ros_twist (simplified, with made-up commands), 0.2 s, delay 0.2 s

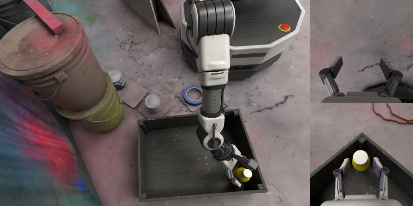R 742 -100 123, 42 56 -71, 80 -60 0, 63. L 563 248 147, 0 0 -100, 0 -100 0, 96. Camera 808 -330 793, -47 -11 -87, -2 99 -11

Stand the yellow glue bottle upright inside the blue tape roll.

right_twist: {linear: {x: 0.004, y: 0.002, z: -0.010}, angular: {x: 0.00, y: 0.00, z: 0.00}}
right_gripper: {position: 0.063}
left_twist: {linear: {x: 0.000, y: 0.000, z: 0.000}, angular: {x: 0.00, y: 0.00, z: 0.00}}
left_gripper: {position: 0.096}
